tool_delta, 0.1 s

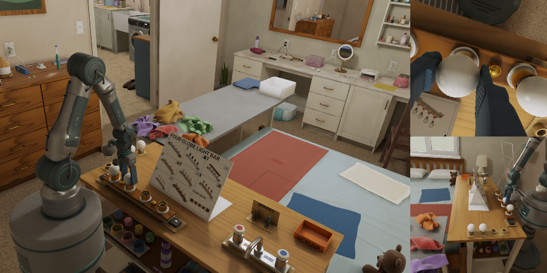R -322 963 1345, 0 100 -1, -78 0 62, 53. Base. Camera 1863, 3 46 89, 100 -7 0

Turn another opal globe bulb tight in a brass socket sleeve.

R486496500499499557495
